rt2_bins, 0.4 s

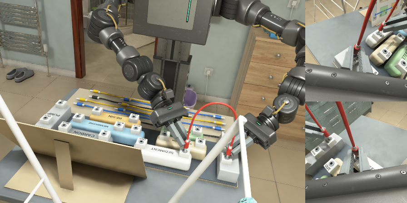R 707 185 111, 53 68 -50, 79 -61 0, 13. L 690 333 110, 58 -64 -50, -74 -67 1, 13. Base. Camera 1370 210 648, -83 -17 -53, -25 96 9

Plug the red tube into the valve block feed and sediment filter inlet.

0 128 128 125 128 128 128 254 128 128 125 128 128 128 254 128 128 128
